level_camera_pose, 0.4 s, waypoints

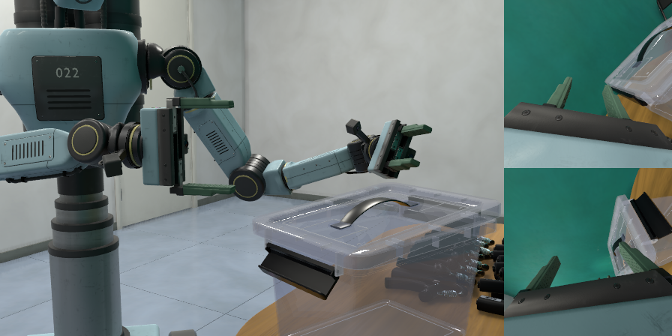R -39 77 733, 95 -1 -31, 0 100 0, 110. L 309 102 966, 26 -18 -95, -38 88 -27, 58. Camera 383, 0 14 99, 100 1 0
R490519433595499469500600500110 L577525492526482405462588473058

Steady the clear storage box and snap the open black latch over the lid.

R490544433595500469500600499110 L577550491526482405462588473058
